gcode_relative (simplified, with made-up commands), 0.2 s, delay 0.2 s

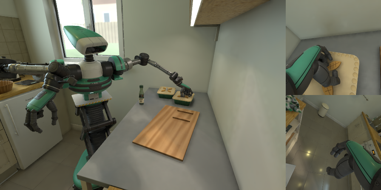R 543 -304 229, 1 0 -100, 45 -89 0, 40, tips 15 20 124, 24 74 125, 6 74 125, -10 40 66, -22 39 59. L 364 712 56, 27 -10 -96, -35 -94 0, 20, tips 16 -22 107, 17 -72 107, 7 -43 73, -10 -40 67, -22 -39 58. Base. Camera 1144 -248 540, -78 50 -36, 54 84 0

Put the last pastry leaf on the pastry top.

T1 G91 G1 X0.0 Y0.0 Z0.0 A0.0 B0.0 C0.0 S39.5
T2 G91 G1 X0.2 Y-0.2 Z2.2
